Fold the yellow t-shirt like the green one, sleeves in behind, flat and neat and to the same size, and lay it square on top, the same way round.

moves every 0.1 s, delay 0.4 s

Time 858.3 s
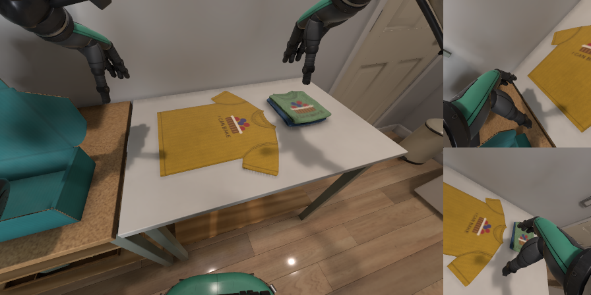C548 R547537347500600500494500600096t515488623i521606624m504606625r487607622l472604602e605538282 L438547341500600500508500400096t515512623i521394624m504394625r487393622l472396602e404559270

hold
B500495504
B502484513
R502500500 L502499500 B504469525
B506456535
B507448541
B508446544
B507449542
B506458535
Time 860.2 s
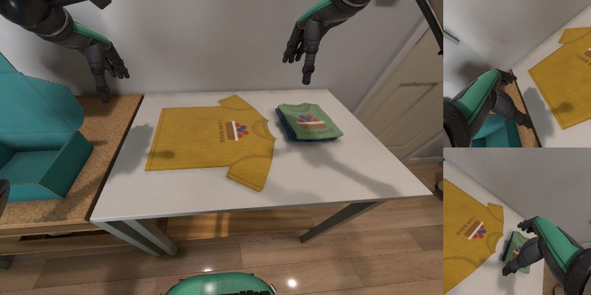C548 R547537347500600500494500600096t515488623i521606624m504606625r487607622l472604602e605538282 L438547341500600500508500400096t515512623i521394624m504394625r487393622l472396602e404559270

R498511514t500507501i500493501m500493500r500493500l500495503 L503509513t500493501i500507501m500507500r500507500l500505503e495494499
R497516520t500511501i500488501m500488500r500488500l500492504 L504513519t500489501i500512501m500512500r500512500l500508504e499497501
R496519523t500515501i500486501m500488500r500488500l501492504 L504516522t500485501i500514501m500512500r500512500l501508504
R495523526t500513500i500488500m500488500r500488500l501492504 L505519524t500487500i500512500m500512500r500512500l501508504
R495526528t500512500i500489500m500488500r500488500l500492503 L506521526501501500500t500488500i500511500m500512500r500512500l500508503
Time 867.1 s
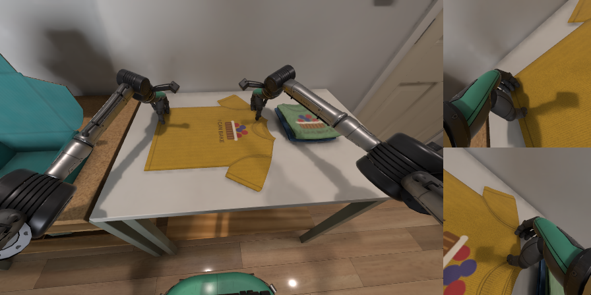C548 R540600389499600500493500600051t515514624i521580625m504580625r488580622l472581609e583557291 L444600381500600501507501400051t515486624i521421625m504421625r488420622l472419609e421567277

Ri500495500m500495500r500495500l500495500 Lt500495500i500504500m500505500r500505500l500505500
Rt500505500i500495500m500495500r500495500l500495500 Lt500495500i500504500m500505500r500505500l500505500
R500504501t500505500i500495500m500495500r500495500l500495500 L500504501t501495500i500504500m500505500r500505500l500505500
Rt500506500i500495500m500495500r500495500l500495500 Lt501494500i500504500m500505500r500505500l500505500
R501505501t500506500i500495500m500495500r500495500l500495500 Lt501494500i500504500m500505500r500505500l500505500
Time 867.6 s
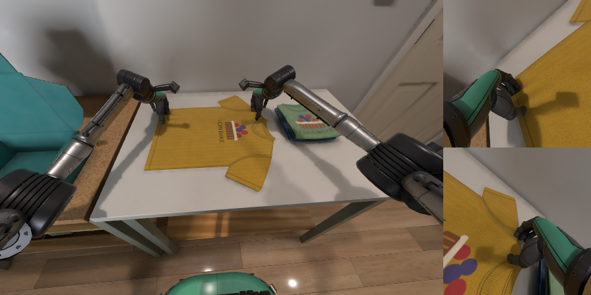C548 R540600389499600500493500600042t515516624i521573625m504572625r488572622l472573609e583557291 L445600381500600500507500400041t515483624i521427625m504428625r488428622l472427609e421567277

Rt500507500i500495500m500495500r500495500l500495500 Lt500494500i500504500m500505500r500505500l501505500
Rt500507500i500495500m500495500r500495500l501495500 L499505500t500493499i500504500m500505500r500505500l501505500
Rt500507500i500495500m500495500r500495500l501495500 Lt500493499i500504500m500505500r500505500l500505500
R500505501t500508499i500495500m500495500r500495500l500495500 Lt500494500i500504500m500505500r500505500l500505500
Rt500508499i500494500m500495500r500495500l500495500 Lt500495500i500504500m500505500r500505500l500505500
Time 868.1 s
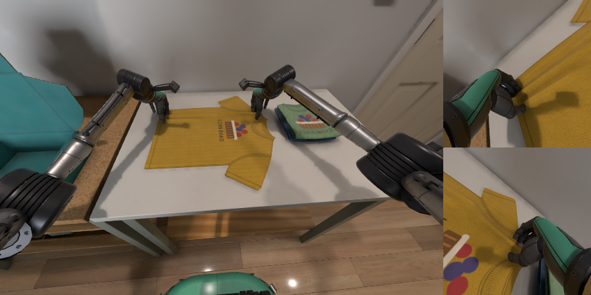C548 R540600389499600500493500600029t515520625i521565625m504563625r488564622l472565609e583557291 L445600381500600500507500400028t515478625i521433625m504436625r488436622l472435609e421567277

Rt500508500i500494500m500495500r500494500l500495500 Lt500495500i500504500m500505500r500505500l500505500
R501504501i500494500m500495500r500494500l500495500 Lt500494500i500504500m500505500r500505500l500505500
Rt500506500i500494500m500495500r500494500l500495500 Lt500494500i500504500m500505500r500505500l500505500
R501505501t500508499i500493499m500495500r500494500l500495500 Lt500494500i500504500m500505500r500505500l500505500
Rt500508500i500493499m500495500r500495500l500495500 L500505501t501493500i500504500m500505500r500506500l500505500
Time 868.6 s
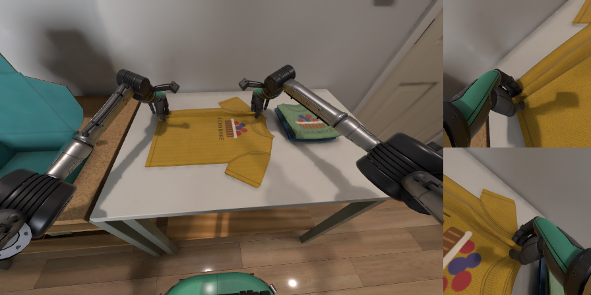C548 R540600389499600500493500600013t515529624i521558626m504556625r488556622l472557609e583557291 L445600381500600500507500400015t515471625i521439625m504443625r488444622l472443609e421567277

Rt500508500i500494499m500495500 Lt501493499i500504500m500505500
Rt501506498i500497499m500498499 Lt501492499i500505500m500505500
Rt501512496i499493497m500495498 Lt501497499i500505500
Rt502517495i499491497m500494497 L499505500i500506499m500501499
R501505500 Li500507499
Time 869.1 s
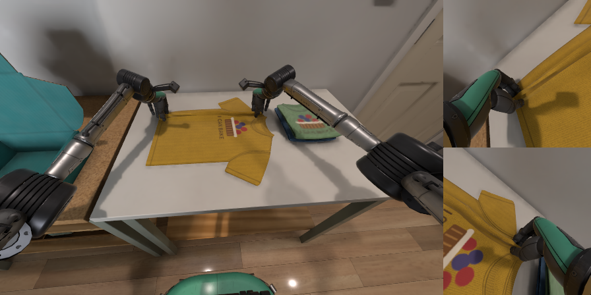C548 R540600389499600500493500600002t514534626i522551626m504550626r488548622l472549609e583557291 L445600381500600500507500400004t514466625i521445625m504449626r488452622l472451609e421567277

Lt501492498i500503499m500503499
Lt501488497i499504498m500504499
Lt501485496i499505498m501505498
Lt501484496
Lm501505498
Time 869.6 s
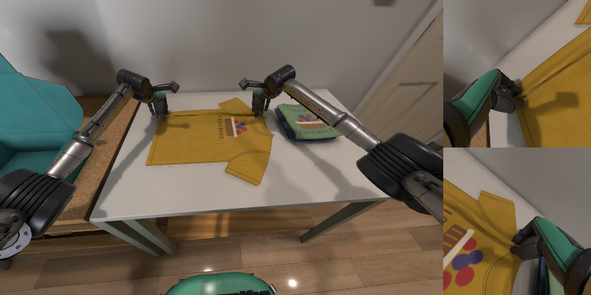C548 R540600389499600500493500600000t515534626i522550625m503549626r488547622l472549609e583557291 L445600381500600501507501400001t515466625i521450626m504450626r488453622l472451609e421567277

hold
Rt502517494m501494497 Lt502483495i500506498
R501503501t502525491i497487495m502492496 L500503501t503475491i499510496m500508496
R501500501t503531487i497484493m502490495 L499500501499500500500t503469487i499513494m500509495
R501496502 L499496502i499514494
R500492502500501499500t504531487i500484493 L499491502t504469487
R500489502 L499487501i498514494
R500487501 L499486500
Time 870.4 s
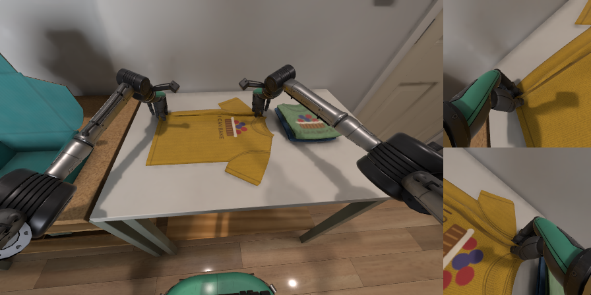C548 R540600389500600500493500600000t514535625i519549625m505550626r488547622l472549609e583557290 L445600381500600500507500400000t514464625i521450625m503452626r488453622l472451609e421567277

R500486501 L499485501
R500485502501500500500 L499484502501500500500
R500484502502500500500 L498484502502500500500
R500484501503500500500 L498484501502500501500
R499484501504500500500 L499483501503500501500
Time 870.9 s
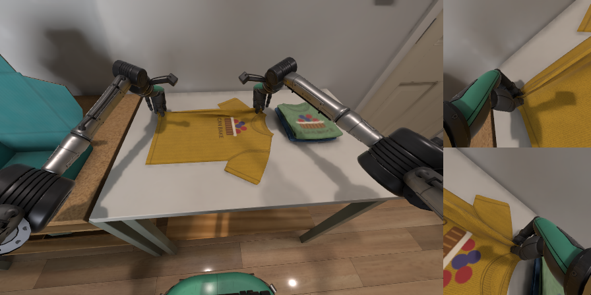C548 R540594390500600500494500600000t514535625i519549625m505550627r488547622l472549609e583554291 L444594381500600500507500400000t515464625i522451625m502453625r488453622l472451609e421565278

R499484501504500501500 L499483501504500500500
R499484501504500501500 L498485501505500500500
R499485501504500500500 L498486501505500500500
R499487500505499500500 L499487500504500500500
R499489500505500500500 L499488500504500500500
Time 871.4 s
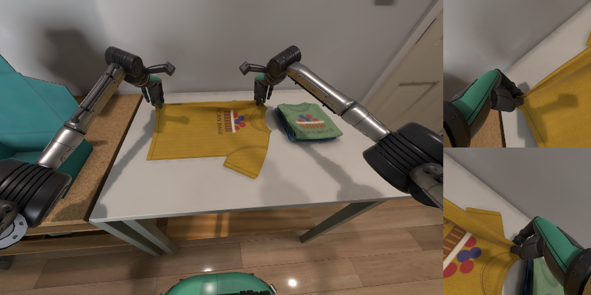C548 R540585391500600506494494600000t514535625i519549625m505550627r488547622l472549609e585552291 L444585383500600505507505400000t515464625i522451625m502453625r488453622l472451609e420563278

R500490500504500500500 L500490500504500501500
R500491500503500500500 L500493500503500501500
R499495500 L500496500502500500500
L499498500
hold
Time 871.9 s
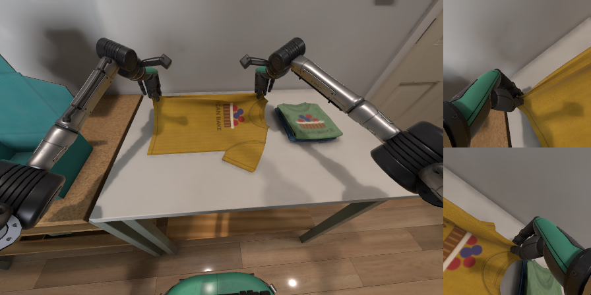C548 R539579391500599514493486599000t514535625i519549625m505550627r488547622l472549609e587551291 L443578383499599513507513401000t515464625i522451625m502453625r488453622l472451609e418563277

hold
L500500500
L500499500
R500496500501500501500 L500496500501500500500
R500491501502500501500 L499492500502500500500
R500488501502500500500 L498489501503500500500
R499486501503499500500 L498486501503500500500
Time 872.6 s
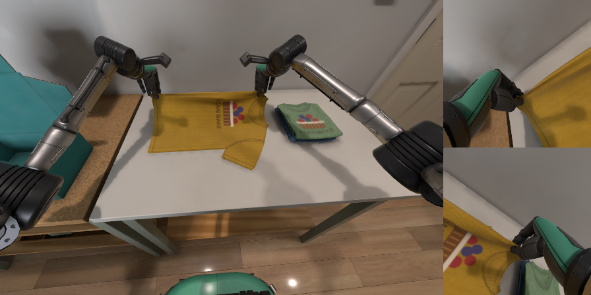C548 R539577392500599515493485599000t514535625i519549625m505550627r488547622l472549609e587551291 L443577383499599515507515401000t515464625i522451625m502453625r488453622l472451609e418563277

R499484501503499500500 L498485501503500500500
R500483502503500500500 L498483502503500500500
R500481502504500501500 L498482502503500501500
R499480502504500501500 L498480502504500501500
R499478502504500500500e498497502 L498478502505500500500
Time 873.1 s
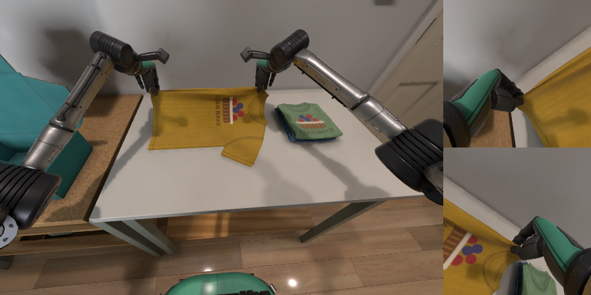C548 R538572392499598519493481598000t514535625i519549625m505550627r488547622l472549609e588549291 L442572384499598519507519402000t515464625i522451625m502453625r488453622l472451609e417562277

R498477503504500500500 L497477503505500500500
R498477503505500501500 L497477503504500500500
R499475503505500501500 L497476503504500500500e497490503
R499475503505500500500 L498474503505500500500e497489503
R499474504505500500500 L498474503505500501500
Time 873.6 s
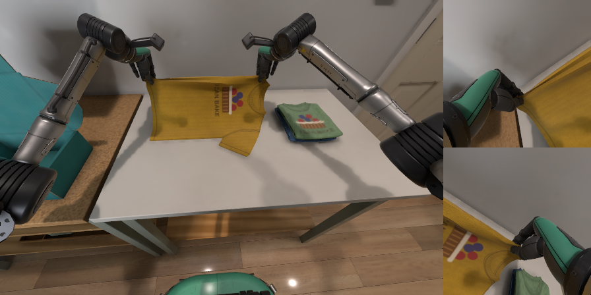C548 R538561394498597526493474596000t514535625i519549625m505550627r488547622l472549609e588546292 L441561386498597526507526404000t515464625i522451625m502453625r488453622l472451609e416559279

R498473504505500500500 L497473504505500501500
R498473504505500500500 L497474504505500500500
R499474504505500500500 L497474504505500500500
R499474504505500501500 L498474504505500500500
R498474504504500501500 L498474504505500500500
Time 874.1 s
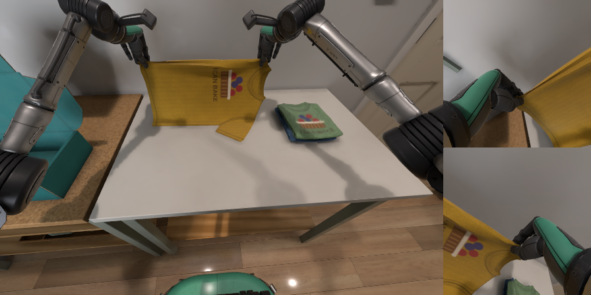C548 R537548396497594534494465594000t514535625i519549625m505550627r488547622l472549609e587542293 L440548388497594534507534406000t515463625i522451625m502453625r488453622l472451609e416553280

R498474504504500500500 L498475504505500501500
R498476504505500500500 L497476504505500501500
R499477504505500500500 L497477504504500500500
R499478504504500500500 L498478504504500500500
R499479504504500500500 L498478504504500500500
